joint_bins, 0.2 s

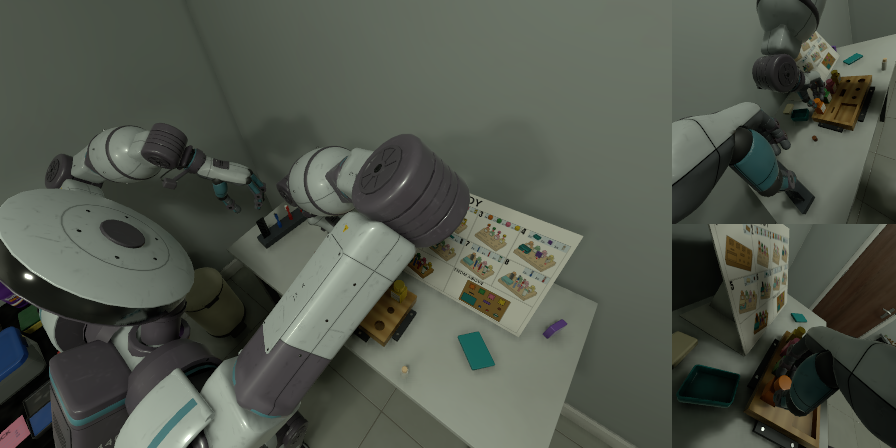R joints 164 16 -125 117 112 -93 172, 592 -60 904, 0 0 -100, 1 -100 0, 21, tips 21 37 153, 33 78 154, 9 79 154. L joints 151 78 -82 143 99 -73 34, 482 203 1053, 0 -1 -100, -81 58 0, 38, tips 22 -29 153, 33 -87 155, 9 -87 155. Torso joints 278. Camera 221 -454 1634, 45 50 -74, 63 -76 -13

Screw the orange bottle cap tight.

128 128 128 128 128 128 128 47 128 128 128 128 128 128 128 128 128 128 128 128 128 128 128 128 81 128 128 128 128 128 128 128 128 128 128
